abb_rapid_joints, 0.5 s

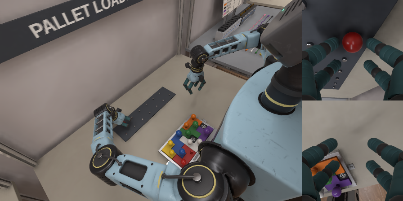R joints 78 72 -91 127 -101 83 -14, 375 -258 1010, 0 0 -100, -35 -94 0, 40, tips 19 -28 131, 19 28 131, -19 28 131, -19 -28 131. L joints 64 25 -83 54 -85 57 36, 593 109 893, 10 -41 -91, 97 24 0, 34, tips 18 25 131, 19 -25 131, -19 -25 131, -19 25 131. Torso joints 812. Base. Camera 92 326 1651, 49 -43 -76, -73 -68 -8
T_ROB_R: MoveAbsJ [78.2,72.1,-91.1,126.9,-100.5,82.6,-13.7], vmax, fine, tool0;
T_ROB_R: g_MoveTo 39.6;
T_ROB_R: Set_thumb [18.7,-27.9,131.0];
T_ROB_R: Set_index [18.6,28.0,131.0];
T_ROB_R: Set_middle [-18.6,28.2,130.9];
T_ROB_R: Set_ring [-18.6,-28.1,131.2];
T_ROB_L: MoveAbsJ [64.4,24.6,-83.4,54.2,-85.4,56.7,35.6], vmax, fine, tool0;
T_ROB_L: g_MoveTo 34.2;
T_ROB_L: Set_thumb [18.1,25.3,131.4];
T_ROB_L: Set_index [18.6,-25.1,131.2];
T_ROB_L: Set_middle [-18.6,-25.2,131.3];
T_ROB_L: Set_ring [-18.6,25.1,131.0];
Set_torso [812.0];
Set_base [0.0,0.0,0.0];

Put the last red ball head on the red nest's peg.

T_ROB_R: g_MoveTo 39.7;
T_ROB_R: Set_thumb [18.7,-27.7,131.0];
T_ROB_R: Set_index [18.6,27.7,130.9];
T_ROB_R: Set_middle [-18.6,28.4,130.9];
T_ROB_R: Set_ring [-18.6,-28.2,131.2];
T_ROB_L: MoveAbsJ [64.4,24.6,-83.5,54.2,-85.5,56.5,35.7], vmax, fine, tool0;
T_ROB_L: g_MoveTo 19.3;
T_ROB_L: Set_thumb [18.1,15.3,131.4];
T_ROB_L: Set_index [18.6,-17.3,131.2];
T_ROB_L: Set_middle [-18.6,-16.4,131.3];
T_ROB_L: Set_ring [-18.6,17.3,131.0];
Set_base [0.2,0.3,0.0];
